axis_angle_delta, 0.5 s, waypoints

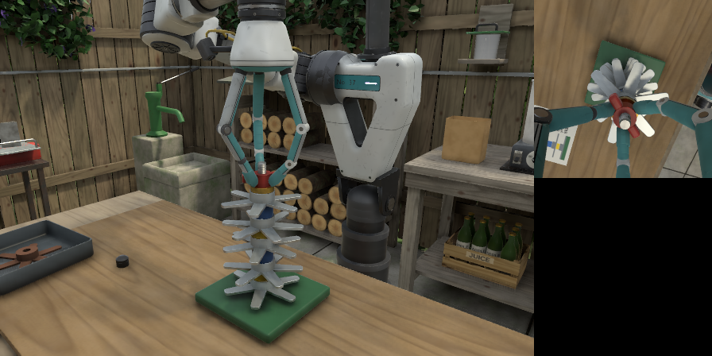R 501 125 213, 0 -1 -100, -99 12 0, 20, tips 0 -15 199, 16 10 200, -13 8 199. Base. Camera 873 512 376, -67 -68 -29, -71 70 -1

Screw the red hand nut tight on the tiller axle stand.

rotation: 0.01 0.00 -1.00 42.7; gripper: 0.5; thumb: 0.0 2.2 -0.9; index: -3.0 -1.9 -1.4; middle: 2.6 -1.5 -1.3
base: -0.1 0.0 0.0
